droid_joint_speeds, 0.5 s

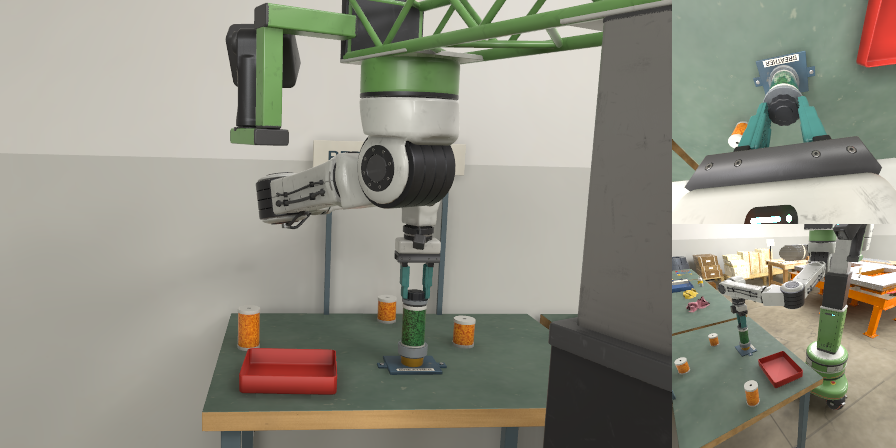R joints -11 77 90 98 -77 -92 -62, 683 -301 1027, 0 0 -100, 42 91 0, 40. Torso joints 532. Base. Camera -386 524 1376, 86 -49 -15, -49 -87 3

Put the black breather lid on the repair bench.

[0.00, -0.16, -0.17, 0.01, 0.13, -0.18, -2.12, 1.00, -0.001, 0.000, 0.000, 0.000]
